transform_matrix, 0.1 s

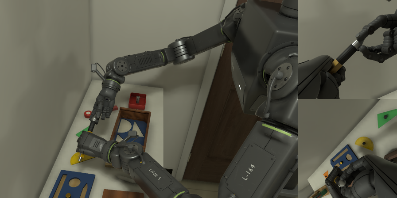R 518 33 988, -7 100 0, 30 2 -95, 6, tips 8 30 103, 21 50 105, 5 49 103, -8 34 50, -18 33 46. L 546 74 914, 53 -49 -69, -82 -10 -57, 18, tips -12 -5 100, 17 -36 54, 5 -35 54, -9 -33 46, -18 -32 48. Base. Camera 338 636 1516, 3 -82 -57, -99 -12 12
right matrix: 0.951 0.301 -0.074 0.518 0.071 0.019 0.997 0.033 0.301 -0.954 -0.003 0.988; gripper: 0.006; thumb: 0.008 0.030 0.103; index: 0.021 0.050 0.105; middle: 0.005 0.049 0.103; ring: -0.008 0.034 0.050; little: -0.018 0.033 0.046
left matrix: -0.211 -0.819 0.534 0.546 -0.866 -0.096 -0.491 0.074 0.453 -0.566 -0.689 0.914; gripper: 0.018; thumb: -0.012 -0.005 0.100; index: 0.017 -0.036 0.054; middle: 0.005 -0.035 0.054; ring: -0.009 -0.033 0.046; little: -0.018 -0.032 0.048
base: 0.000 0.000 0.000

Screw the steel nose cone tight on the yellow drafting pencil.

right matrix: 0.960 -0.190 0.204 0.516 -0.197 0.053 0.979 0.034 -0.197 -0.980 0.013 0.988; gripper: 0.000; thumb: 0.017 0.041 0.099; index: 0.019 0.042 0.102; middle: 0.005 0.047 0.102; ring: -0.008 0.035 0.048; little: -0.018 0.034 0.044
left matrix: -0.212 -0.819 0.534 0.546 -0.867 -0.095 -0.490 0.073 0.452 -0.567 -0.689 0.914; gripper: 0.019; thumb: -0.012 -0.006 0.100; index: 0.016 -0.038 0.053; middle: 0.005 -0.036 0.052; ring: -0.009 -0.034 0.046; little: -0.018 -0.035 0.046
